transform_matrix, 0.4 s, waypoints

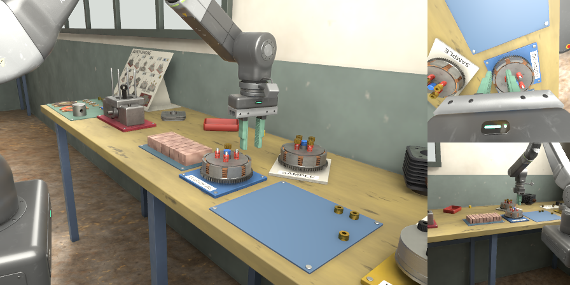R 627 128 100, 0 0 -100, -100 0 0, 31. Base. Camera 215 -562 360, 39 87 -31, 91 -41 2
matrix: -0.001 -1.000 -0.002 0.627 -1.000 0.001 -0.002 0.128 0.002 0.002 -1.000 0.100; gripper: 0.031
base: 0.000 0.000 0.000

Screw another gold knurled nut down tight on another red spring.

matrix: 0.452 -0.892 -0.006 0.666 -0.892 -0.452 -0.001 0.042 -0.001 0.006 -1.000 0.082
base: 0.000 0.000 0.001
